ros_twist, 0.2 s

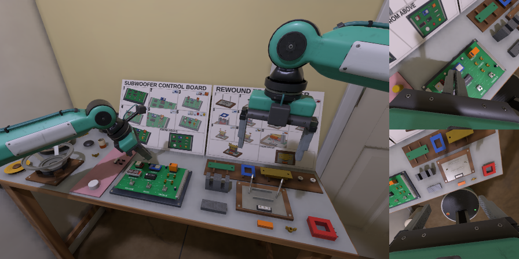R 501 8 245, 0 0 -100, 0 -100 0, 110. L 535 380 88, 37 -34 -86, -68 -74 0, 5. Base. Camera 138 37 479, 80 33 -50, 38 -92 0

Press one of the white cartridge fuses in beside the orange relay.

right_twist: {linear: {x: 0.000, y: 0.000, z: 0.000}, angular: {x: 0.00, y: 0.00, z: 0.00}}
right_gripper: {position: 0.110}
left_twist: {linear: {x: -0.015, y: -0.228, z: 0.000}, angular: {x: 0.02, y: 0.00, z: -1.60}}
left_gripper: {position: 0.000}
cmd_vel: {linear: {x: 0.000, y: 0.000}, angular: {z: 0.00}}
